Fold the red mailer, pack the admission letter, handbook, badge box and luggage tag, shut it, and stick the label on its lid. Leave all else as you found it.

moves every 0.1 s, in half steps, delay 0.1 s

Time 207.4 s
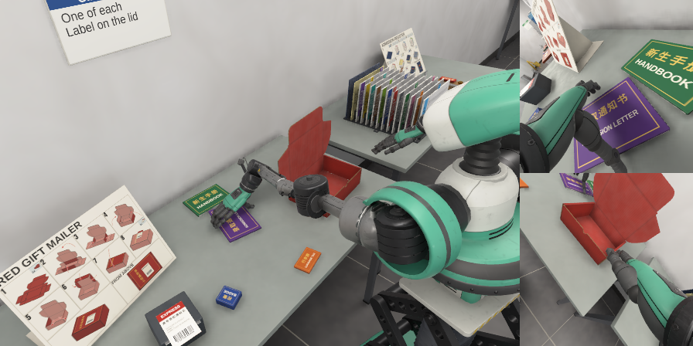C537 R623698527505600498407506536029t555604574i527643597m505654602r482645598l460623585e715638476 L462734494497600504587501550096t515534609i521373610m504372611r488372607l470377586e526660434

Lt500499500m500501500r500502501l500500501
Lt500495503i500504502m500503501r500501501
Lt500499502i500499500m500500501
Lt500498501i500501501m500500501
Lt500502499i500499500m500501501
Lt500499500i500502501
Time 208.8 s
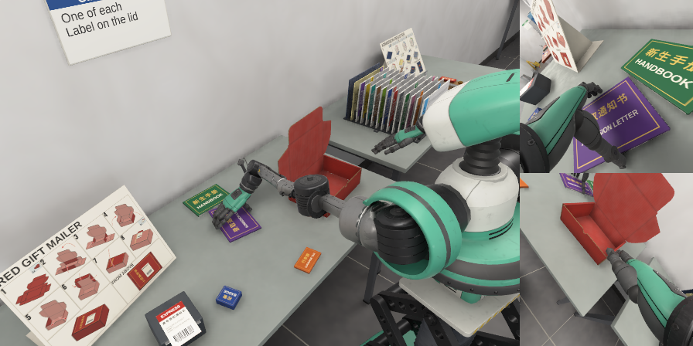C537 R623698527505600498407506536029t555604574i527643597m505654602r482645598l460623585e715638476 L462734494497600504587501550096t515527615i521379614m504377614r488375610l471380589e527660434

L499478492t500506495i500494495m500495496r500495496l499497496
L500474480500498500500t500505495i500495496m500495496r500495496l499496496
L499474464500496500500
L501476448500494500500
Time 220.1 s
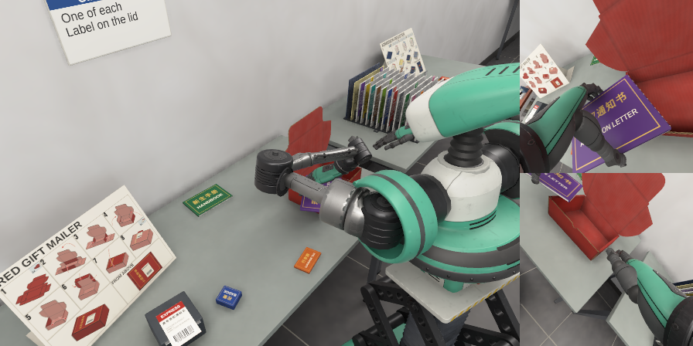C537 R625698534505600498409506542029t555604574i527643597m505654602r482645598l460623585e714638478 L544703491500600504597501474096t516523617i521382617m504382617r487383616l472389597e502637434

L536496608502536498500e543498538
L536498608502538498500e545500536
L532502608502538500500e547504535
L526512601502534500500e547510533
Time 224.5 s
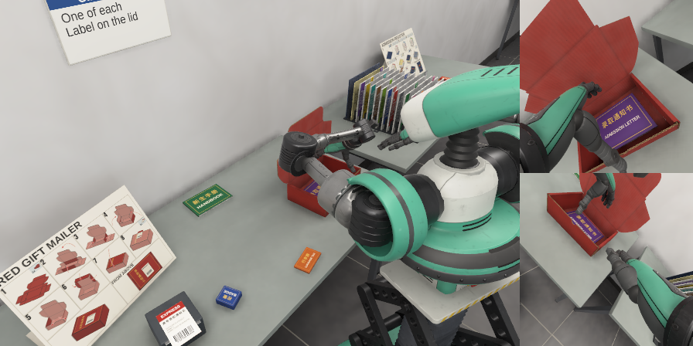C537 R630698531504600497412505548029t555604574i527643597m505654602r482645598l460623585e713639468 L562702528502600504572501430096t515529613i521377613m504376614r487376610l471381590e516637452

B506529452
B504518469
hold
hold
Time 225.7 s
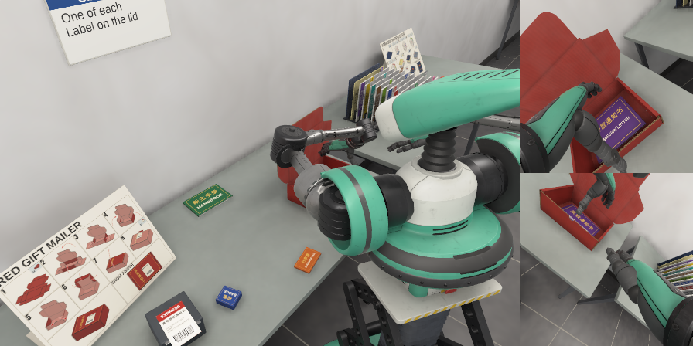C537 R635698524504600497420506559029t555604574i527643597m505654602r482645598l460623585e710639451 L568702530503600504562501421096t515529613i521377613m504376614r487376610l471381590e513637462

L469500465500498500500
L442500432500494500500
L424500414500492500500
L424500412498494498500e416488452
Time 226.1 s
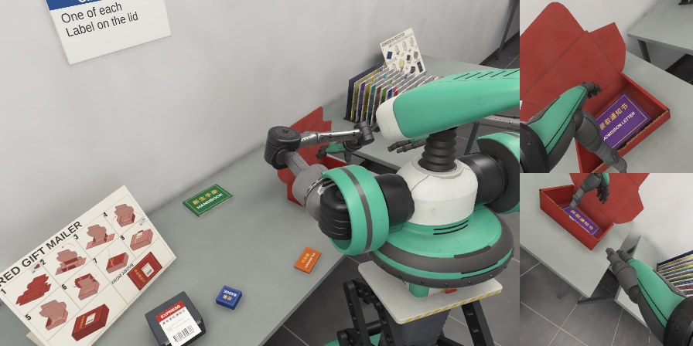C537 R635698524504600497420505559029t555604574i527643597m505654602r482645598l460623585e710639451 L563702524503600504563502422096t515529613i521377613m504376614r487376610l471381590e505636459

L424500412498494498500e421486446
L426500412498492500500
L426502412498492500500
L426500414498492500500
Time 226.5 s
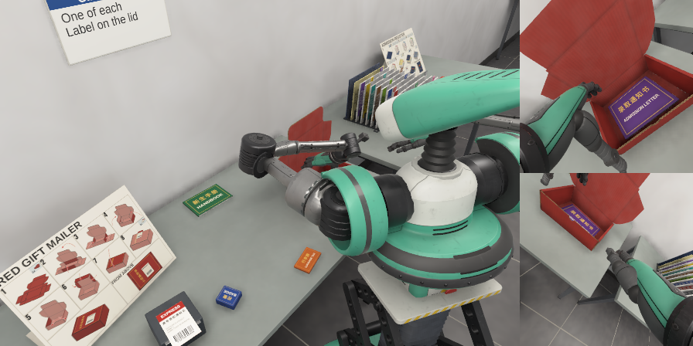C537 R635698524504600497420505559029t555604574i527643597m505654602r482645598l460623585e710639451 L547702506503600505567501426096t515529613i521377613m504376614r487376610l471381590e488634448

L424502416498492500500e433496421
L422504418498492500500e440496414
L414510431498490500500
L405516445498486500500
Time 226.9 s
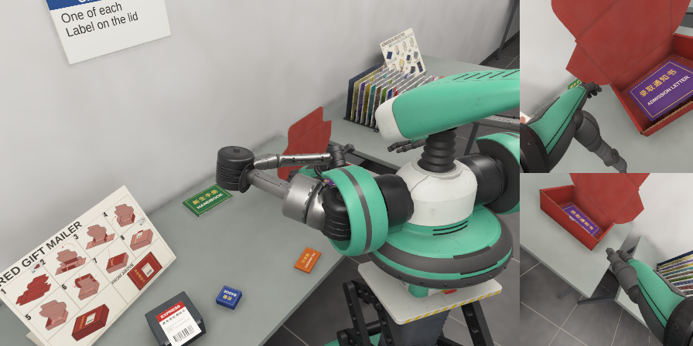C537 R635698524504600497420506559029t555604574i527643597m505654602r482645598l460623585e710639451 L532702489503600505571501429096t515529613i521377613m504376614r487376610l471381590e474634432

L398524456498482500500
L397526464500482502500
L396526470500482502500
L396524476500484500500
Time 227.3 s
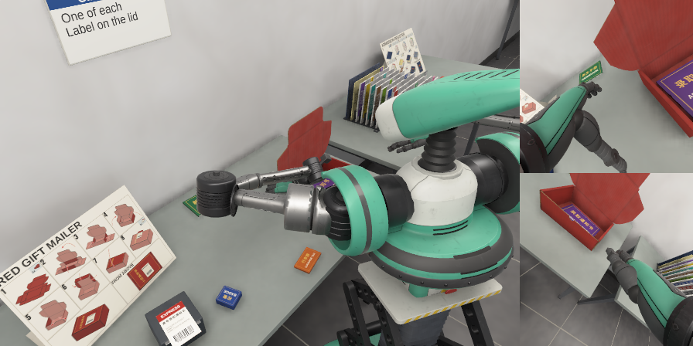C537 R635698524504600497420505559029t555604574i527643597m505654602r482645598l460623585e710639451 L512706480503600505578501437096t515529613i521377613m504376614r487376610l471381590e465638410

L398518500500494500500
L401512529500504500500
L406504555500514502500e500494484
L411502568500518502500e498490498
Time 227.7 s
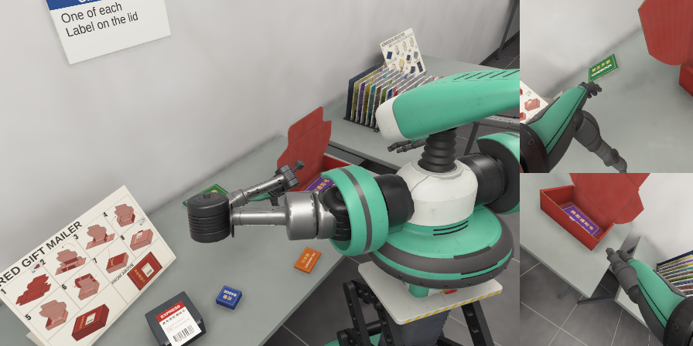C537 R635698524504600497420505559029t555604574i527643597m505654602r482645598l460623585e710639451 L491710479503600505581500441096t515529613i521377613m504376614r487376610l471381590e463640395

L413500572500520500500e501492514
L413500572500518500500e502494524
L414502574502514500500e503492536
L416508574502508500500
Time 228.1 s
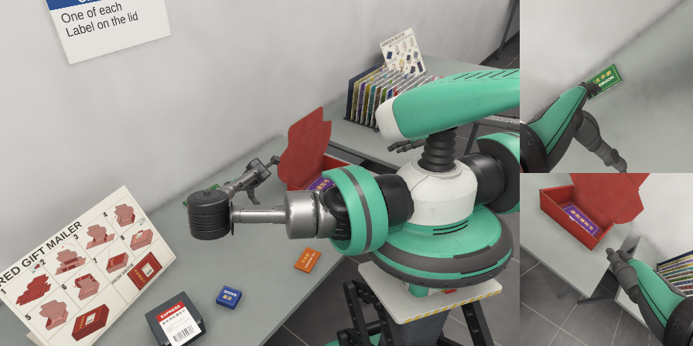C537 R635698524504600497420505559029t555604574i527643597m505654602r482645598l460623585e710639451 L472711493503600503572500431096t515529613i521377613m504376614r487376610l471381590e463638397

L418512574502506502500
L418510576502506502500
L418510576
L418510576502504500500
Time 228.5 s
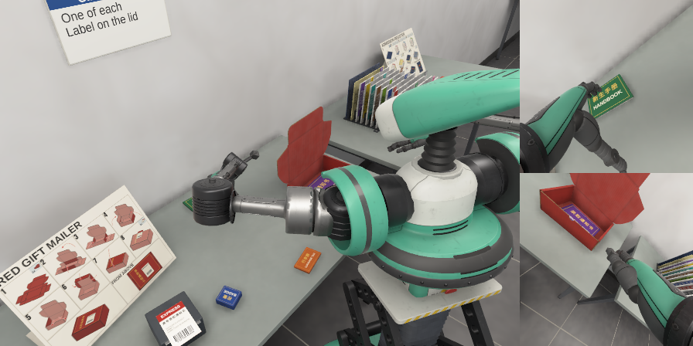C537 R635698524504600497420506559029t555604574i527643597m505654602r482645598l460623585e710639451 L455714508503600503568500427096t515529613i521377613m504376614r487376610l471381590e465638408

L418512574502504500500
L425510571504504502500e536518584
L453506548
hold
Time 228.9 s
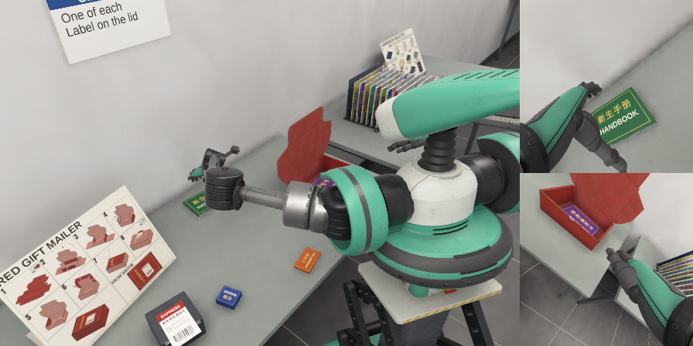C537 R635698524505600497420506559029t555604574i527643597m505654602r482645598l460623585e710639451 L438717522504600503566500425096t515529613i521377613m504376614r487376610l471381590e470641424

hold
hold
L502498502500500500500
L502500502
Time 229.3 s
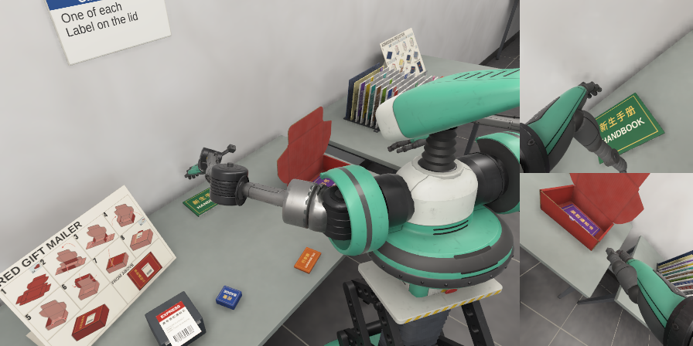C537 R635698524504600497420506559029t555604574i527643597m505654602r482645598l460623585e710638451 L436717525503600504566501425096t515529613i521377613m504376614r487376610l471381590e472642427

L500518502t500498501i500501501m500501501r500502502l501502502
L498548500t500494503i500503502m500502501
L498564502t500498501i500501501
L500554502t500495503i500503502m500502501
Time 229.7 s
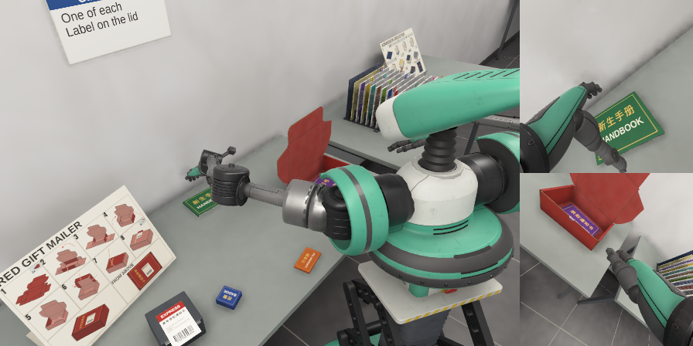C537 R635698524504600497420505559029t555604574i527643597m505654602r482645598l460623585e710638451 L436721525503600504566501425096t515527614i521378614m504377615r487378612l472382592e473644428

L500540502t500502499i500501500m500501501
L502532500t500501500i500502501
L500524498t500503498i500499499
L500512500i500499500
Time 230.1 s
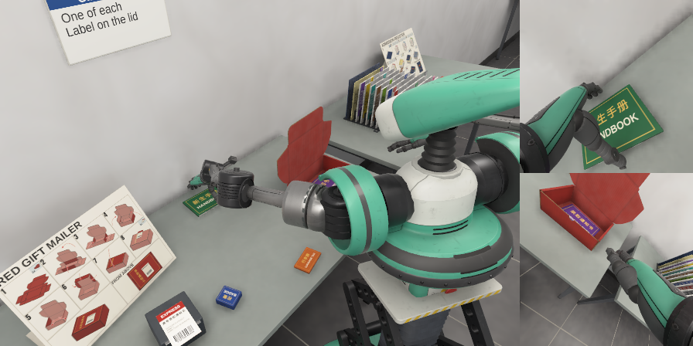C537 R635698524504600497420506559029t555604574i527643597m505654602r482645598l460623585e710638451 L435731525503600504566501425096t515526615i521381615m504379616r488378612l472383592e475649431

hold
hold
hold
Lt500496503i500505503m500505503r500505503l500504503
Lt500497502i500502501m500501500
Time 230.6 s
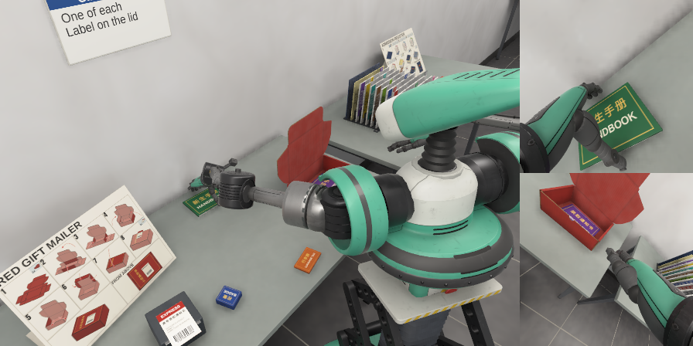C537 R635698524504600497420506559029t555604574i527643597m505654602r482645598l460623585e710638451 L435732526503600504566501425096t515527614i521380615m504379616r488378612l472383592e476650432

Lt500493504i500504502m500502501
Lt500499501i500502501m500502501r500501501
Lt500499500m500501500
Lt500494502i500504502m500502501
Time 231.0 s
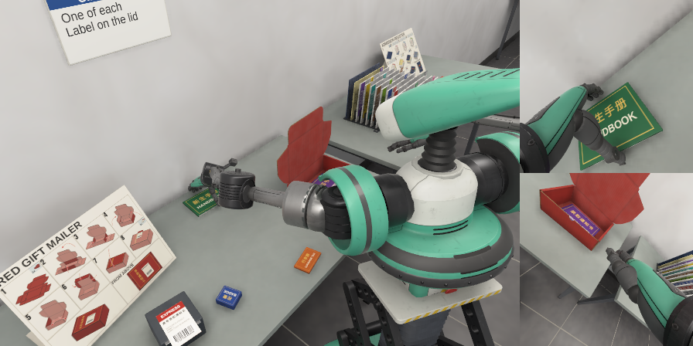C537 R635698524504600497420506559029t555604574i527643597m505654602r482645598l460623585e710638451 L435732525503600504566501425096t515522618i521384618m504383618r488383615l472387595e476650432

Lt500501500i500500501m500501501
Lt500498501i500500501
L500504500t500503499i500498500m500500501
L500512500t500502499i500499499
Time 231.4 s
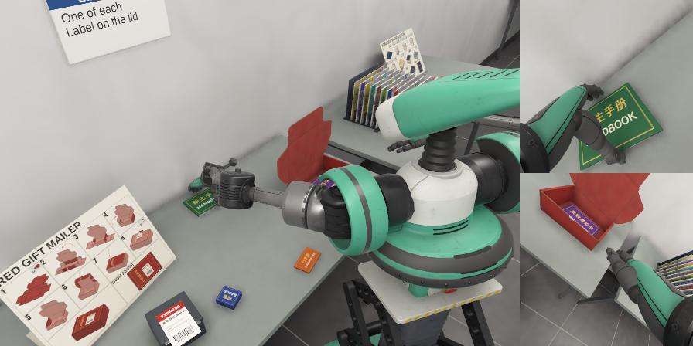C537 R635698524504600497420506559029t555604574i527643597m505654602r482645598l460623585e710638451 L435732525503600504566501425096t515520619i521385619m504384619r488383615l472387595e476650432

L502518500
L502520500
L502522498
L502524498
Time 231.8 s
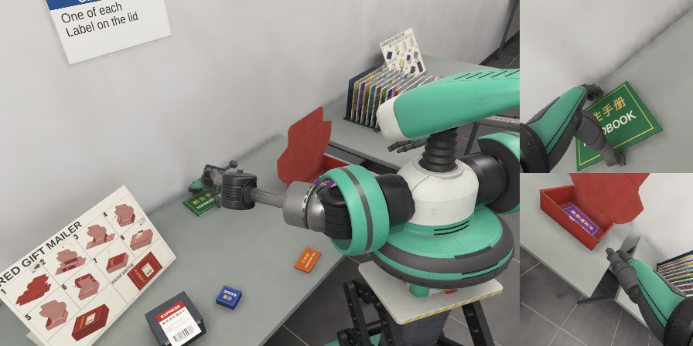C537 R635698524504600497420505559029t555604574i527643597m505654602r482645598l460623585e710638451 L435734526502600505566502425096t515522617i521384618m504384619r488383616l472387595e477652433

L500526498t501499501r500503502l500502502
L500526498t501493503i500503502m500501501
Lt501486505i500506503m500503502
Lt501482506i500508503m500504502
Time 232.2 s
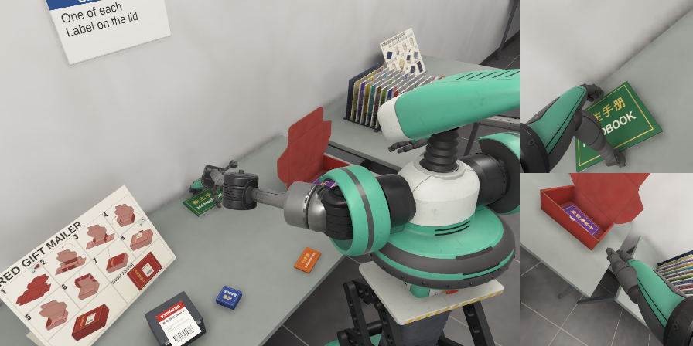C537 R636698524504600497420505559029t555604574i527643597m505654602r482645598l460623585e710638451 L435734526502600505567502425096t514523617i521386619m503384619r488385617l472388597e477652433

hold
Lm501505502
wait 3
Lt501483505r500503502l500503502
hold
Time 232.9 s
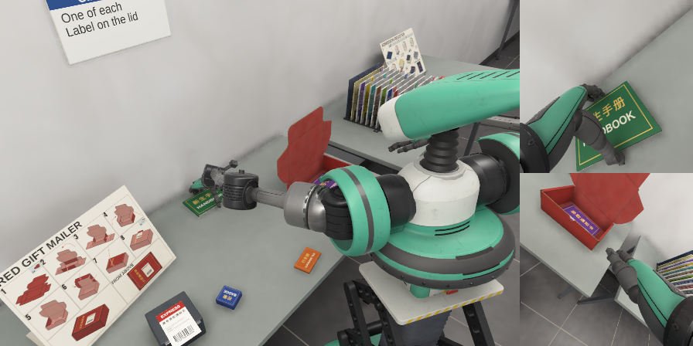C537 R636698524504600497420505559029t555604574i527643597m505654602r482645598l460623585e710638451 L436734526503600504567501425096t514521618i521391621m503383619r488386618l472389597e477652434

hold
hold
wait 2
Lt501483505i500503501m501506502r500502501l500501501
L498518498
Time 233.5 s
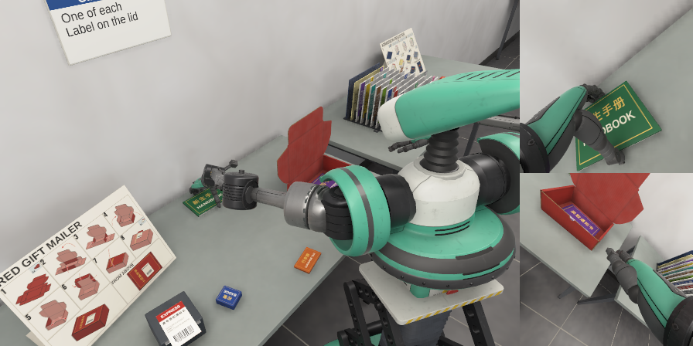C537 R636698524504600497420505559029t555604574i527643597m505654602r482645598l460623585e710638451 L436734526503600504567501425096t514520619i521391621m503383619r488388619l472391599e477652434

L498508498
L498502500
L498498500i500504502m500505502
L500496500i500506503r500501500
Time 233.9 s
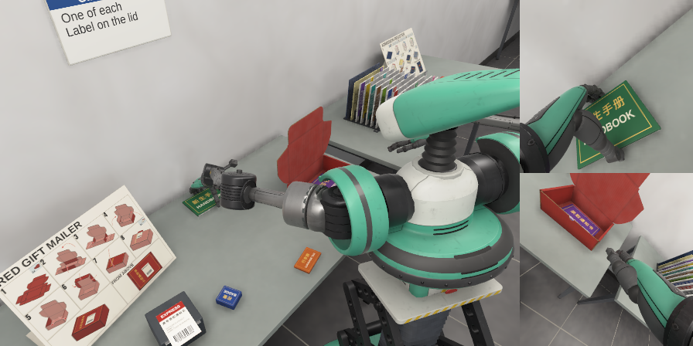C537 R635698524504600497420506559029t555604574i527643597m505654602r482645598l460623585e710638451 L436734526503600503566500425096t514516620i521390620m504386620r488389620l472392600e477652433

L500494498i500509503r500505501l500501501
L500492500t500488503i499511503l500502501
L500490500m500502501e498488500
L500490500t499487503i500510503r500503501
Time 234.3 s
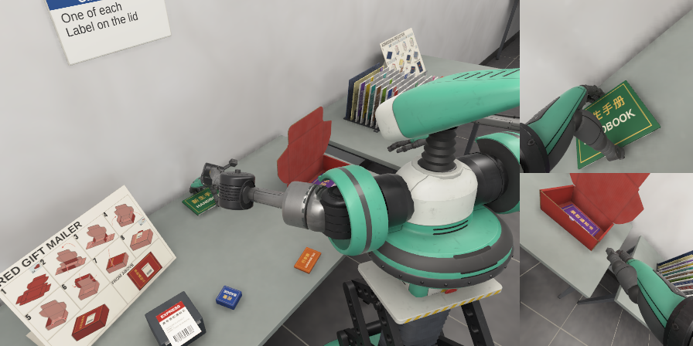C537 R635698524504600497420506559029t555604574i527643597m505654602r482645598l460623585e710638451 L435733525503600504566501425096t515515621i521389621m504388621r488390620l472394601e476651432

L500488500
L500486500
L500482500
L500478498t498488502r501504501
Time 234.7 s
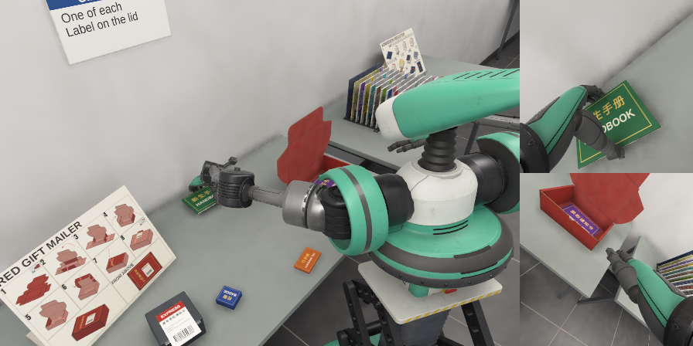C537 R635698524504600497420506559029t555604574i527643597m505654602r482645598l460623585e710638451 L435730526503600504566501425096t515514621i521389621m504388621r487389619l472394601e475649432

L500472498
L500464500
L500462500
L502474500t498489502i500512504m499502500r500505502
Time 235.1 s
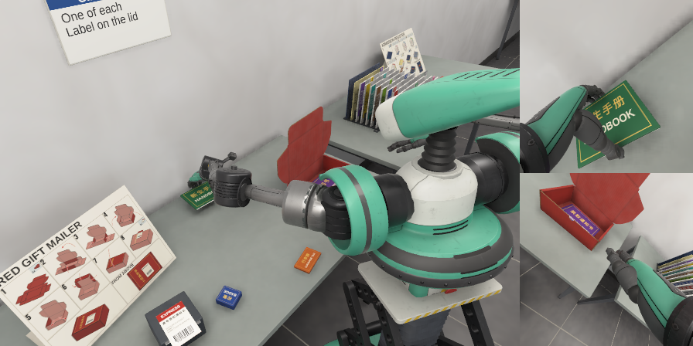C537 R635698524504600497420506559029t555604574i527643597m505654602r482645598l460623585e710638451 L435724525503600504566501425096t515514621i521389621m504388621r488389619l472394601e474646430

hold
hold
Lm500501501r501507502
L505496494
L531488471500498500500t497490502
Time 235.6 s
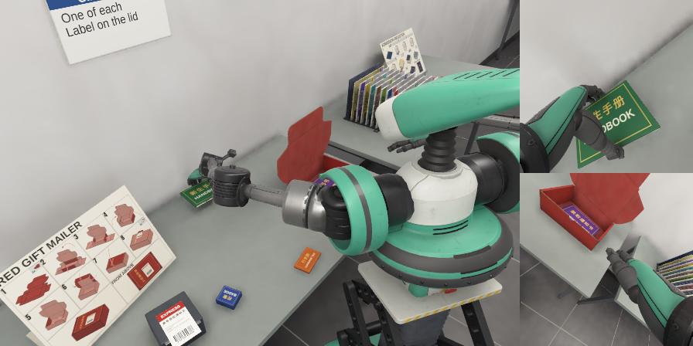C537 R635698524504600497420506559029t555604574i527643597m505654602r482645598l460623585e710638451 L436722525503600504566501425096t515514621i521389621m504388621r488389620l472394601e473645429

L562480444500496500500
L579474429500496500500e464466418
L584472426500496498500e471474423
L583474428498496498500
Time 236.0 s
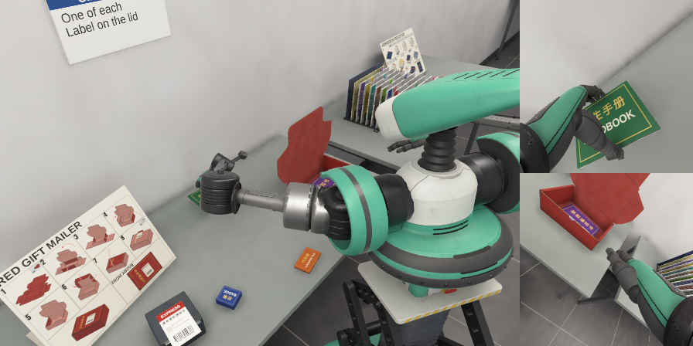C537 R635698524504600497420506559029t555604574i527643597m505654602r482645598l460623585e710638451 L448718515502600505568502427096t513515621i521390621m504388622r488389620l472394601e467640417

L583476428498496498500
L583476430498496498500
L583476428498494498500
L583480428498490500500
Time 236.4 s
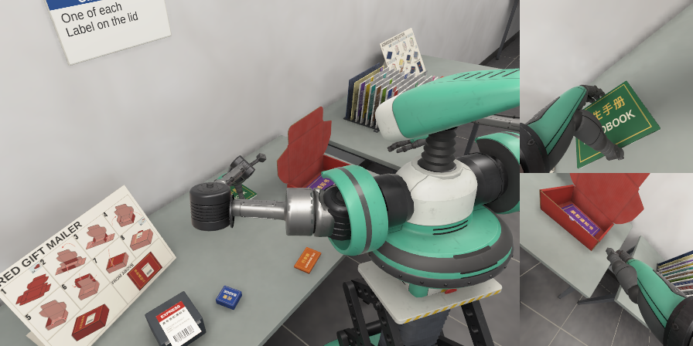C537 R635698524504600497420506559029t555604574i527643597m505654602r482645598l460623585e710639451 L465713500503600505570501429096t513515621i521390621m504388622r488389620l472394601e464638402

L585488428498486500500t499490502i500512503m500500499r500507502
L587496428498484498500
L587498430498482498500
L591496434498482500500i499511503m500504501r500506502e501494512
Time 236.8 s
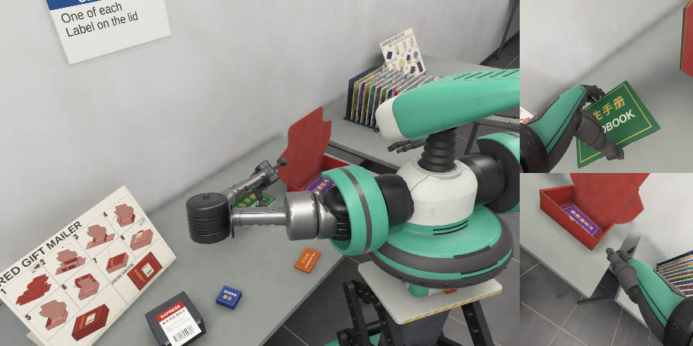C537 R635698524504600497420506559029t555604574i527643597m505654602r482645598l460623585e710639451 L482710485502600505577501437096t514515621i522390621m504388621r488390620l472394601e463639394

L596494445498486500500e501492530
L599486475498496500500
L604482504498506500500t499490502i500512504m500502501r501507502
L606476524498514500500
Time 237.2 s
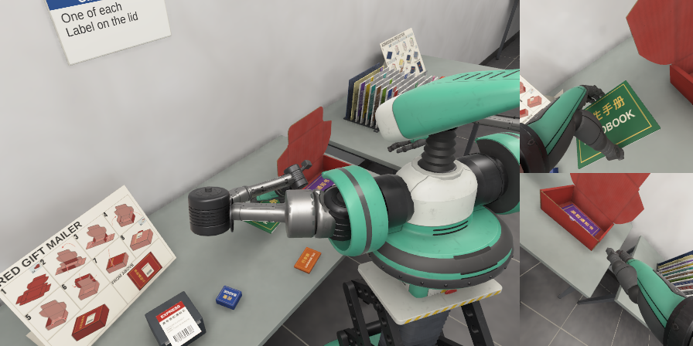C537 R635698524504600497420506559029t555604574i527643597m505654602r482645598l460623585e710639451 L501708477502600506582502442096t514515621i521390621m504389621r488390620l472394601e463638399

L606476530498518500500e524482601
L601474536498518500500e534480602
L598474544498516500500e544482603
L587482561e553488600
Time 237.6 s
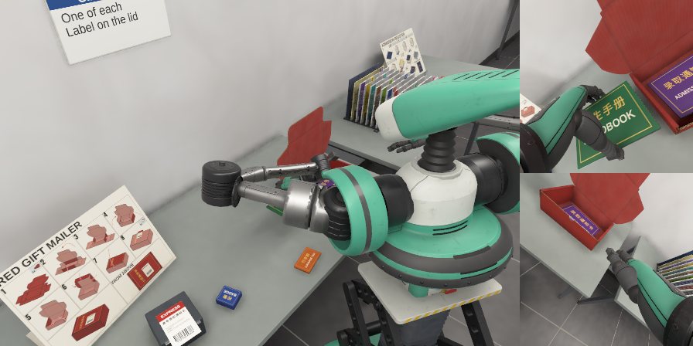C537 R635698524505600497420506559029t555604574i527643597m505654602r482645598l460623585e710639451 L523704484502600504574501433096t514515621i521390621m504389622r488390620l472394601e468635420

L575490578e559494594
L564496589e566498587
L559500592502498500500e565502577
L555500596502496500500e571506571
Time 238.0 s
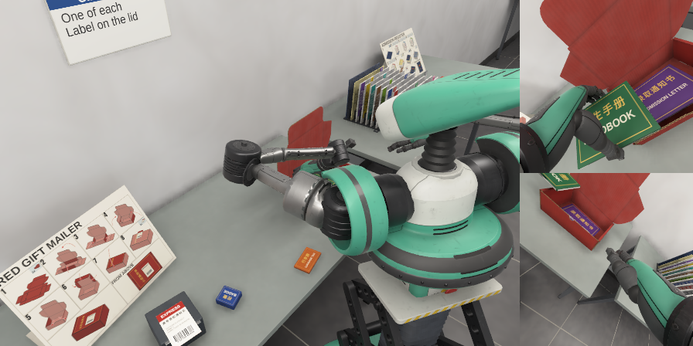C537 R635698524505600497420506559029t555604574i527643597m505654602r482645598l460623585e710638451 L538702500503600503573500431096t514515621i521390621m504389622r488390620l472394601e480633440

L555498596502496500500e572508563
L555498596502496498500e577508558
L553502592502496500500e579512552
L536522580e567520539
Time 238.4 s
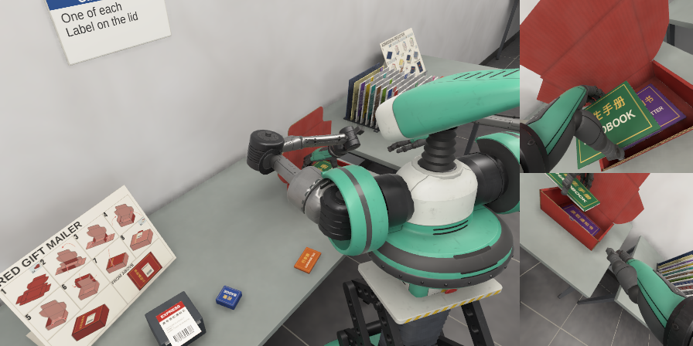C537 R635698524505600497420506559029t555604574i527643597m505654602r482645598l460623585e710639451 L550702519503600503575500434096t514515621i521390621m504389622r488390620l472394601e496635453

L518546564502498500500e552530527
L500564538e529534513
L492572517e516536506
L491572505e508536501
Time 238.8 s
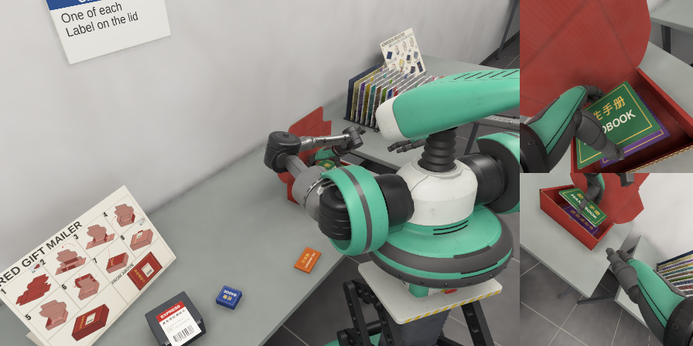C537 R635698524504600497420506559029t555604574i527643597m505654602r482645598l460623585e710639451 L554713531503600503576500435096t514515621i521390621m504389622r488390620l472394601e508640460

L496568500e510534501
L498554500
L498540500502500500500
L500528498
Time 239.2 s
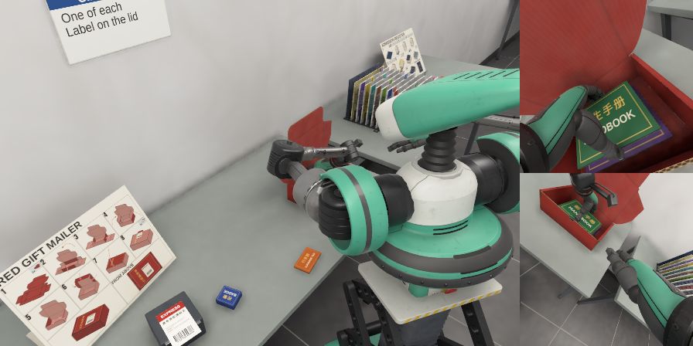C537 R635698524504600497420506559029t555604574i527643597m505654602r482645598l460623585e710639451 L553725531503600504576500435096t514515621i521390621m504389622r488390620l472394601e510647460

L500520498
hold
L500504500t499492502i500509503m501501501r500505502
Lt500497501i500503501m500501500r500502501
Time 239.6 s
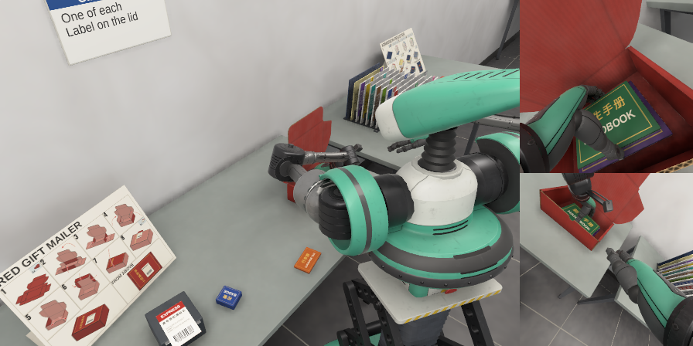C537 R635698524504600497420506559029t555604574i527643597m505654602r482645598l460623585e710639451 L553729531503600504576500435096t514515621i521390621m504389622r488390620l472394601e511650460

Lt500501500i500499500m500500499r500499500
Lt500501499i500499499m500498499r500499499l500498499
Lt500501499i500498499m500497499r500498498l500497498
Lt500502498i500497498m500497498r500497498l500497498
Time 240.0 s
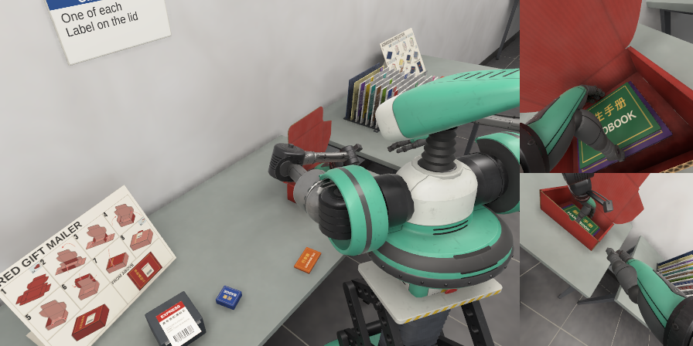C537 R635698524504600497420506559029t555604574i527643597m505654602r482645598l460623585e710639451 L553729531503600504576501435096t514517620i521389621m504388621r488389620l472393600e511650460

Lt500504498m500498499r500495497l500495497
Lt500504498i500498499l500496497
L498498500
L498488500m500499500r500499499l500499499
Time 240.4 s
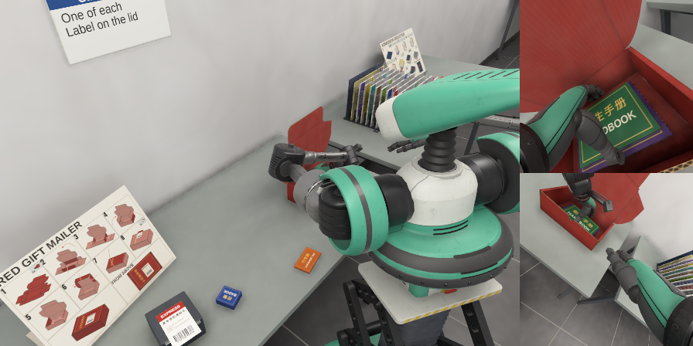C537 R635698524504600497420506559029t555604574i527643597m505654602r482645598l460623585e710639451 L553729531503600504576501435096t514521618i521386619m504386620r488384617l472388597e511650460

L500476500
L500452500m500498500
L500432498e486462499
L500416498e486452499
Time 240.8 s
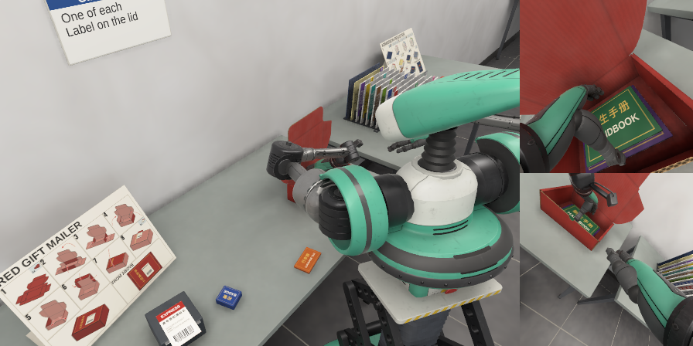C537 R635698524504600497420506559029t555604574i527643597m505654602r482645598l460623585e710639451 L553720531503600504576501435096t515521618i521385619m504385620r488384616l472387596e509645460

L505412494e488454499
L517416486e494460499
L526428476
L522454482
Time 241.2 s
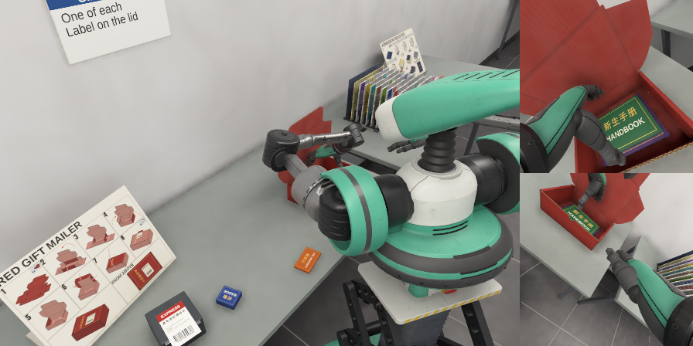C537 R635698524504600497420506559029t555604574i527643597m505654602r482645598l460623585e710639451 L555705529503600504576501434096t515521618i521385619m504384620r488384616l472387596e507638459

hold
Ll500499500
L500500500
L496500496500502500500
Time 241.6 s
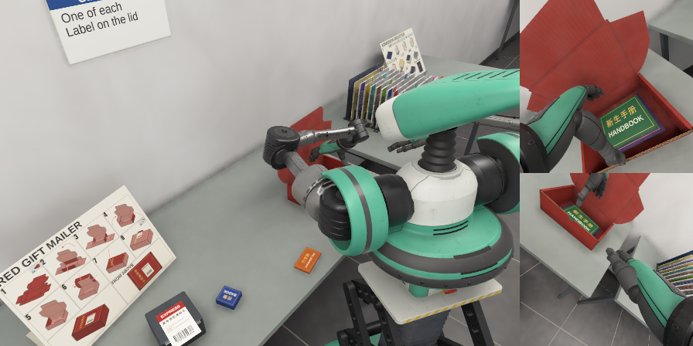C537 R635698524504600497420506559029t555604574i527643597m505654602r482645598l460623585e710639451 L557701527503600504576501435096t515521618i521385619m504384620r488384616l472386595e507636459

L484498476500514500500i500499500
L468496457498530502500
L457496442496538502500
L456496439496538500500e419482444
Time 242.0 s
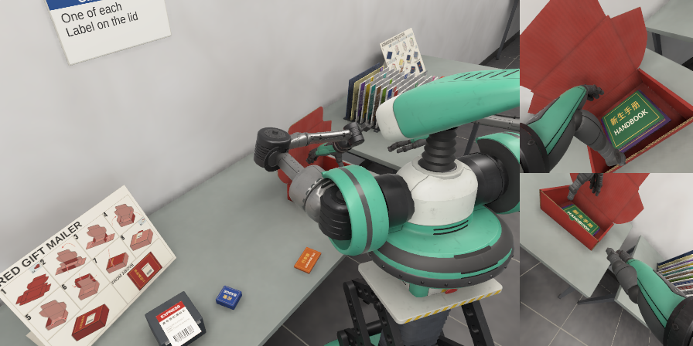C537 R635698524504600497420505559029t555604574i527643597m505654602r482645598l460623585e710639451 L553701522502600503566501425096t515522618i522384619m504384620r488384616l472388597e500635456

L458498440496538500500
L457496442496538502500
L453498443496538502500
L449496443496538500500
